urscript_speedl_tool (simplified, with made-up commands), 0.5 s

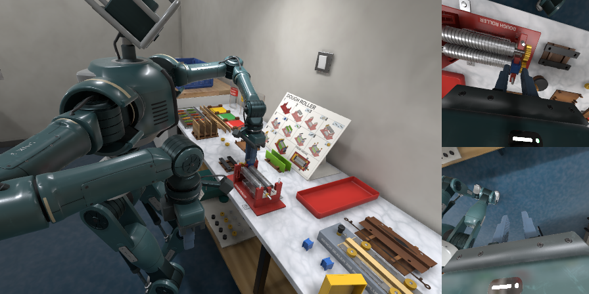R -58 423 361, 1 100 1, 41 1 -91, 27. L 140 488 815, 1 100 1, -42 0 91, 25. Base. Camera 597, 2 48 88, 100 -4 0

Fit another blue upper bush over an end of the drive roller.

right: speedl(in_tool([0.000, 0.000, 0.000, 0.00, 0.00, 0.00]), a=5)
right: rq_move(192)
left: speedl(in_tool([0.003, 0.064, -0.065, 0.00, 0.00, 0.00]), a=5)
left: rq_move(197)
set_base([0.000, 0.000, 0.000])
